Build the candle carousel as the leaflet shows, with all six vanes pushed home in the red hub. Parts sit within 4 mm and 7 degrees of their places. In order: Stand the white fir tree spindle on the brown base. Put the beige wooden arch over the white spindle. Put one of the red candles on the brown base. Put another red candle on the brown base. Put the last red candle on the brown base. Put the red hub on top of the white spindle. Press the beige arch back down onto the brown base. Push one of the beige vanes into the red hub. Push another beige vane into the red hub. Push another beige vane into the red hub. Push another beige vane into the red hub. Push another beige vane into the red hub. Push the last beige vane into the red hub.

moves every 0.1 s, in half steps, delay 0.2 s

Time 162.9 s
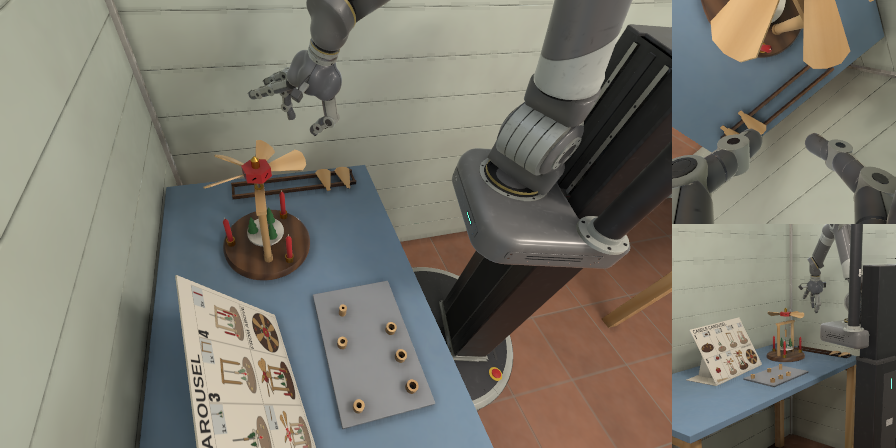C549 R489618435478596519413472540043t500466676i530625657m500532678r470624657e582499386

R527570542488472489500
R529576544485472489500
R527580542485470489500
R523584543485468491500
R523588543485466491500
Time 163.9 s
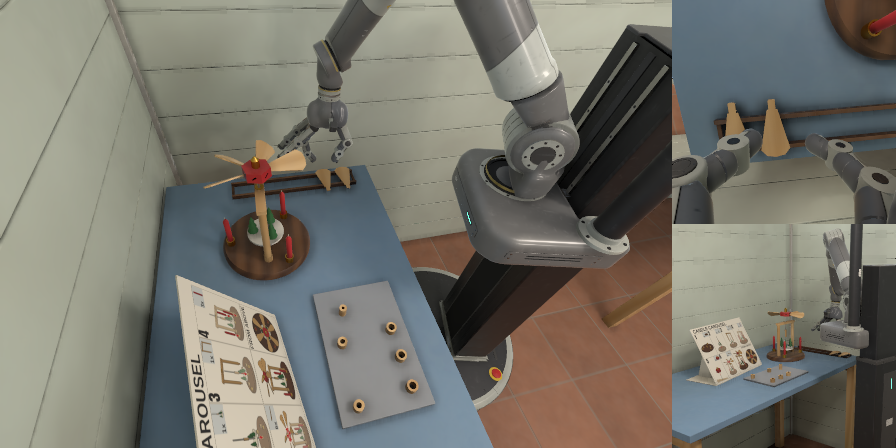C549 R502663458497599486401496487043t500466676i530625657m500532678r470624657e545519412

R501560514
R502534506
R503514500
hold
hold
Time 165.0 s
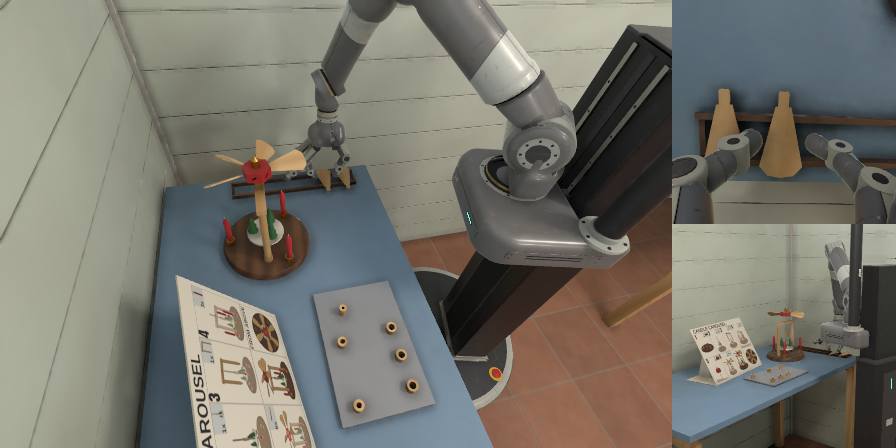C549 R504682462501598482403497477043t500466676i530625657m500532678r470624657e535534426

R500518500
R500510500
hold
hold
R500500500t500505500m500495500
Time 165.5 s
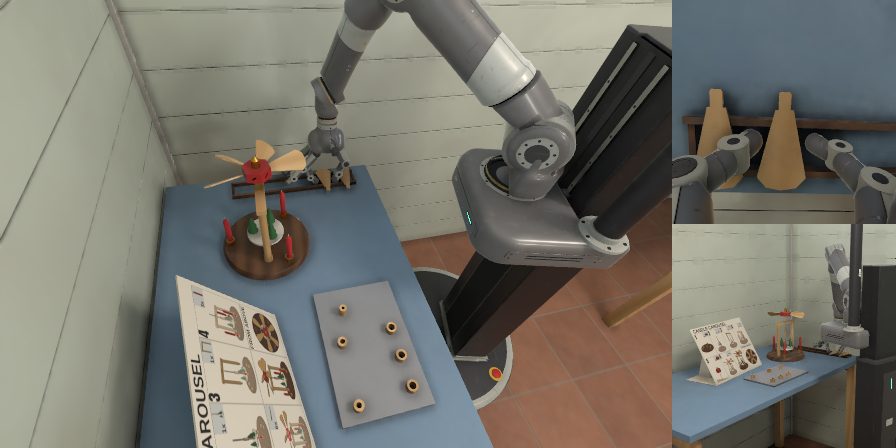C549 R504687462501598482403497477043t500466676i530625657m500532678r470624657e534537428

hold
Rt500505500m500495500
Rt500505500m500495500
Rt500505500m500495500
Rt500501500m500499500
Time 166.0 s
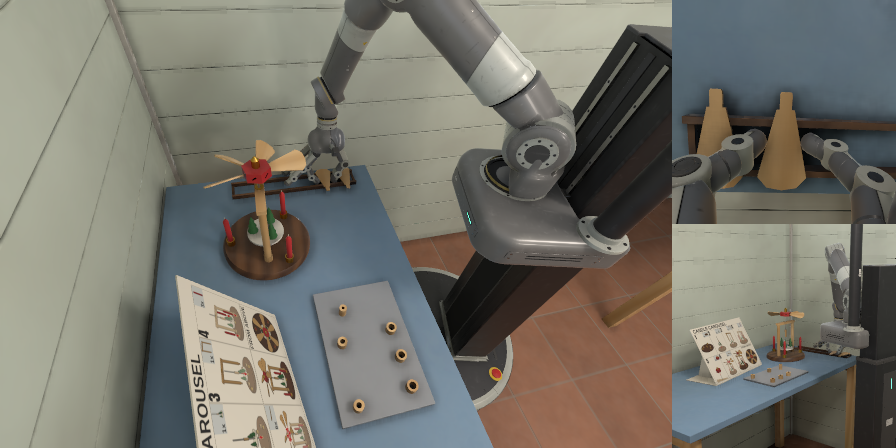C549 R503687462501598482403497477034t500470676i530625657m500527678r470624657e534537427

Rt500503499i500499501m500495498r500498502
Rt500504498i500495505m500493497r500494505
Rt500505498i500492507m500491497r500493506
Ri500492507m500492498r500492506
Rt500505499i500493506r500492506
Ri500495504r500492506
Ri500496503r500492505
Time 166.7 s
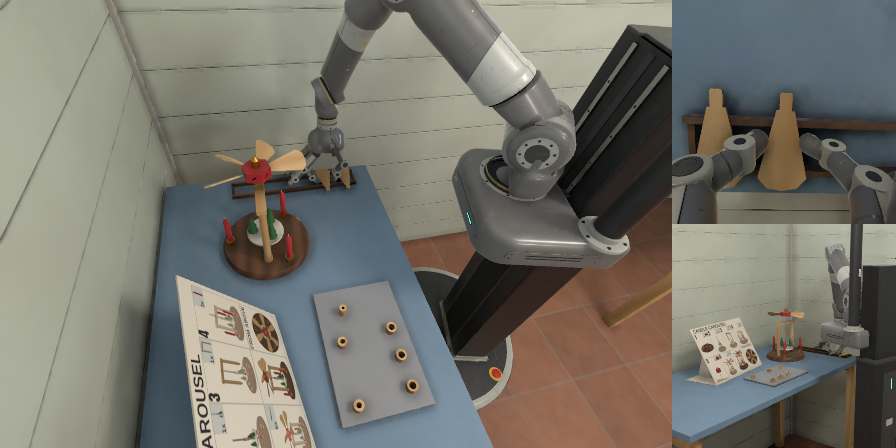C549 R503687462501598482403497477030t500472676i530618663m500525678r470617663e534537427

R500492500r500492505
R500476500i500498501r500492505
R502454499500502500500r500492504e511474478
R502434496502506499500
R505422491505516496500i500496502r500497502
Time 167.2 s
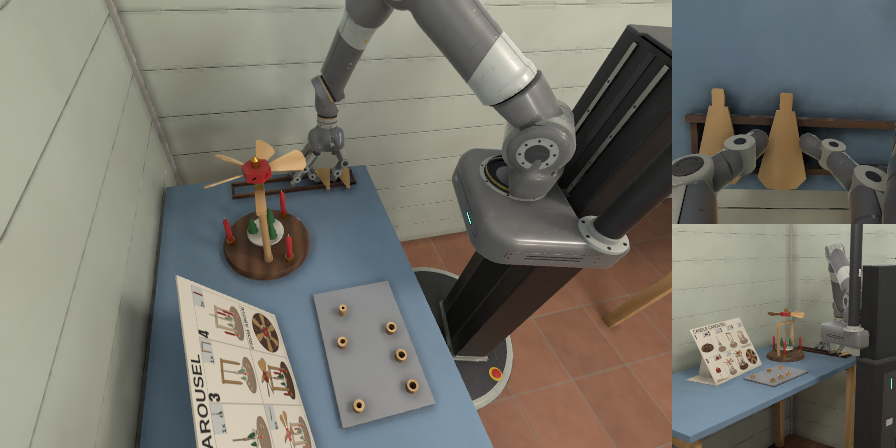C549 R504684462501598482403497477030t500472676i530611668m500525678r470606671e535536427

R510412487509526492500i500495503
R514412483511532491500i500494503
R515418480511534491500i500494503
R515426477511534491500
R517428473512534493500i500496502
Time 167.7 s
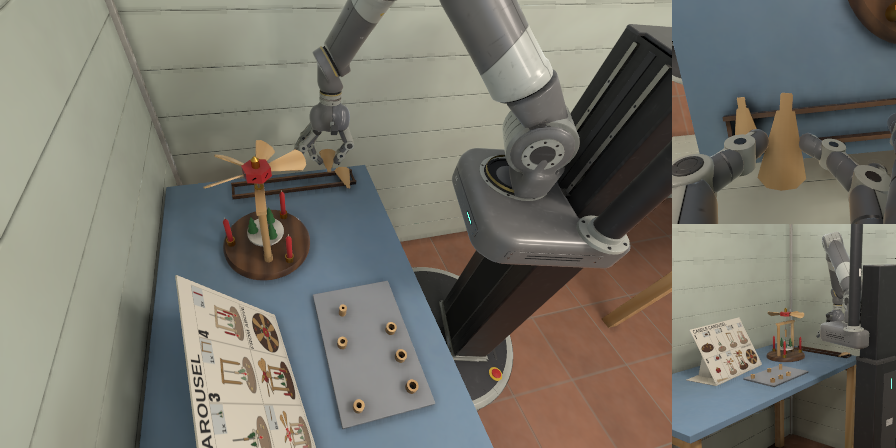C549 R506663460502599488400501495030t500472676i530606671m500525678r470601674e543521413

R521430469514536491500
R524430467515536493500
R523432465513534494500e556466439
R524436460512534495500
R524438457515536496500
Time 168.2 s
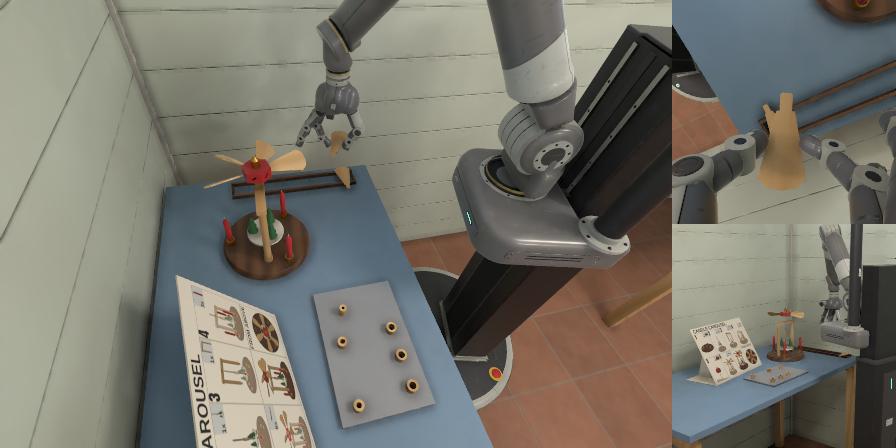C549 R511643453505600499404505529030t500472676i530600674m500525678r470600674e556509395

R524440457515534496500e581466482
R523444452513534497500e589468504
R523446450514534499500e593472519
R522448445516534497500e592478530
R523450442514534499500e582484539
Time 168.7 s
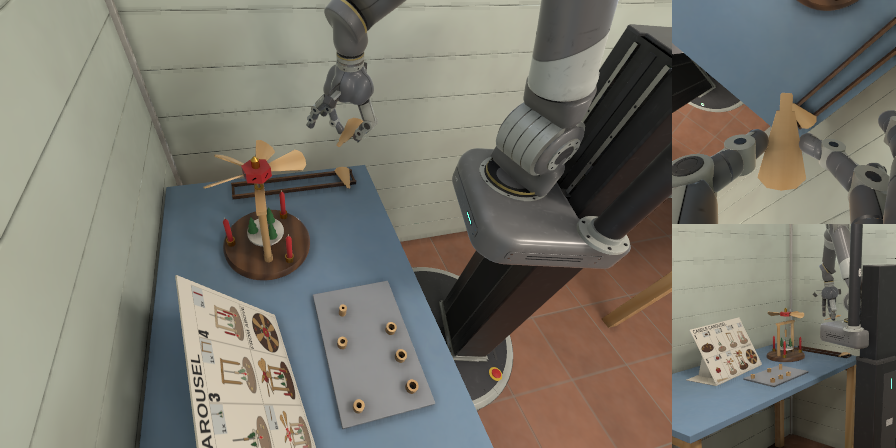C549 R517626441508599510419500559030t500472676i530600674m500525678r470600674e578500388

R520452439516534500500
R519456435517534502500
R516462432517534502500
R513466427515534503500
R507472424517534504500
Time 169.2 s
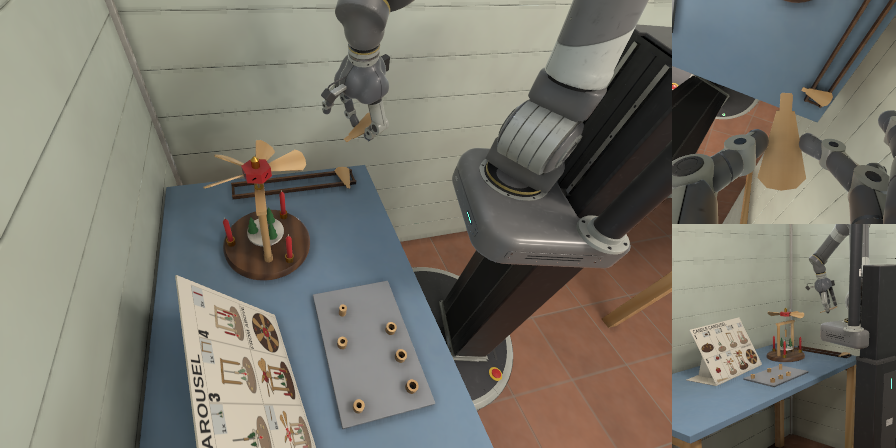C549 R523612425511597521443489581030t500472676i530600674m500525678r470600674e601496399

R503478422517534504500
R496486420517534504500
R488494419516532507500
R482504422516532507500
R474512425516532510500
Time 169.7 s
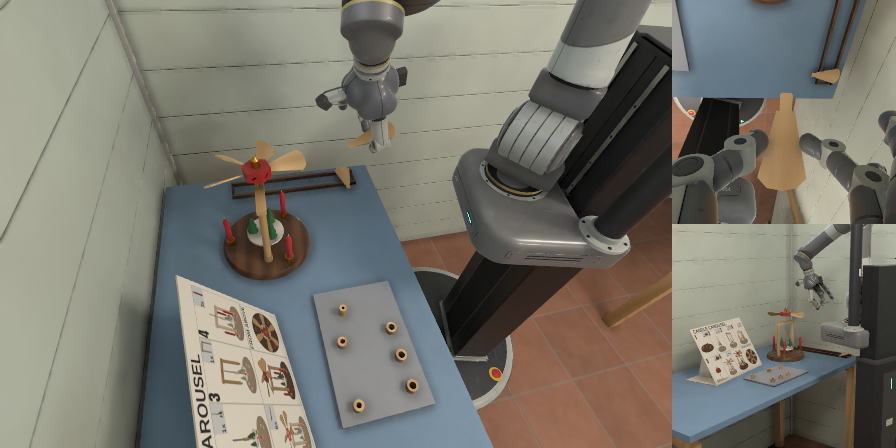C549 R525605405515594532472473592030t500472676i530600674m500525678r470600674e602496398

R465520430516532510500
R459526438516530510500
R451532447517530512500e440526409
R445534455517530514500e441534406
R437536464517530514500e439542413
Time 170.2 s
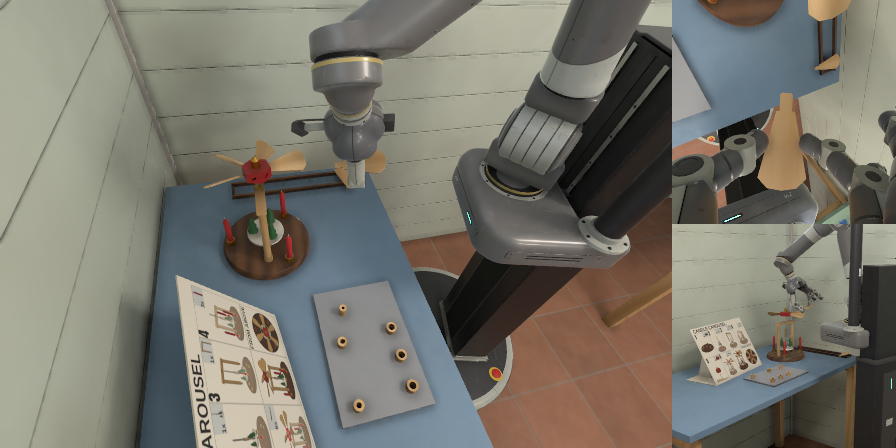C549 R517609385518589543504456590030t500472676i530600674m500525678r470600674e587498379

R430538478517530514500
R421538495514526514500
R412534510513518513500
R417526522508512509500
R435514528502506506500
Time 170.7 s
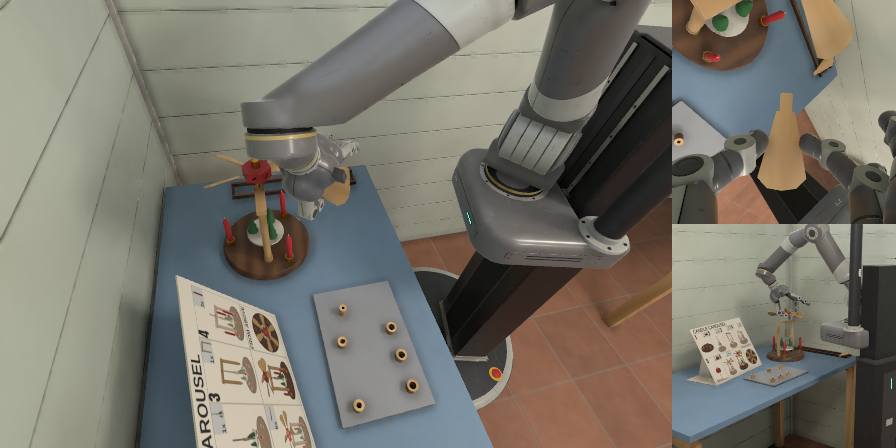C549 R499619377521583552534444575030t500472676i530600674m500525678r470600674e568511356

R456504529
R475498520
R489498509
hold
R498500501
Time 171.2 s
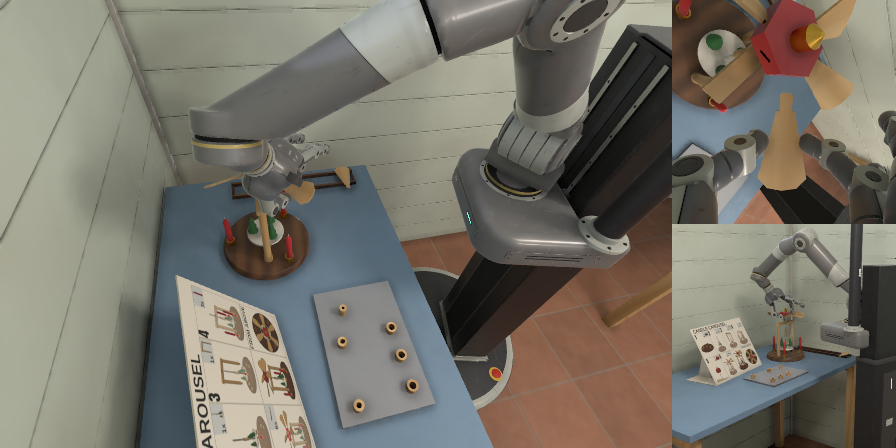C549 R484623383521582554541443571030t500472676i530600674m500525678r470600674e556520351

hold
hold
R495498504
R492498506501498502500
R491500508
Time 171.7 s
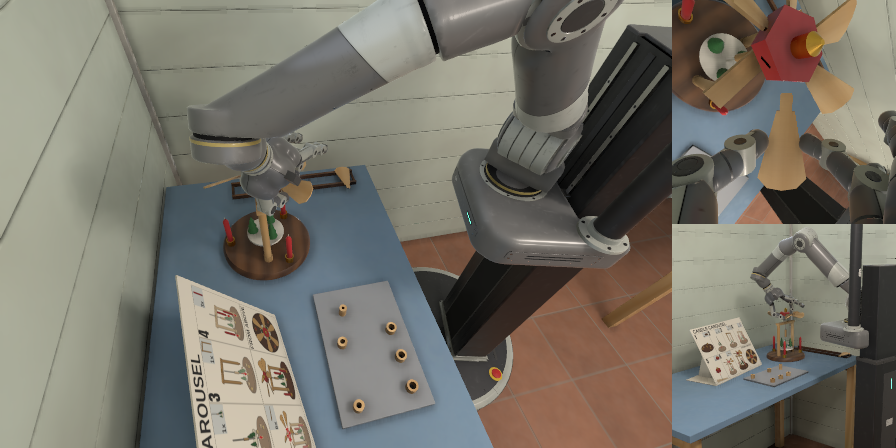C549 R483623383521582554541443571030t500472676i530600674m500525678r470600674e556520351

R494500505
R493500504
R493500504
R495500504
R495500504
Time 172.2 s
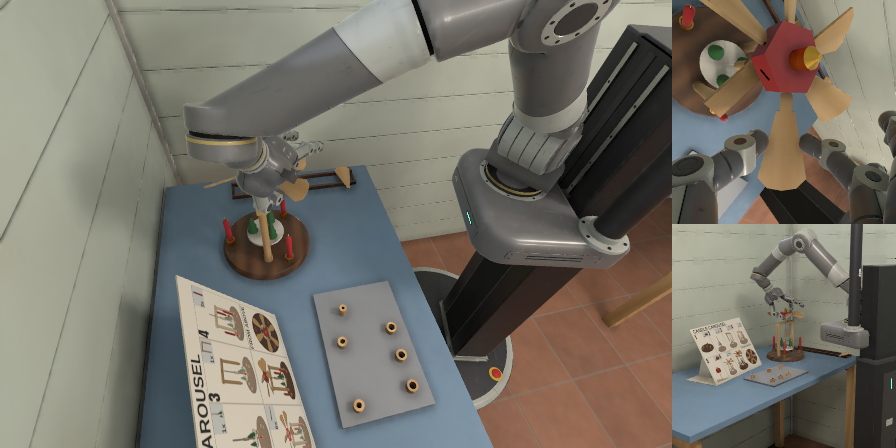C549 R481623385520581555541443571030t500472676i530600674m500525678r470600674e555521351

R495500504
R495500504
hold
R500500500
hold
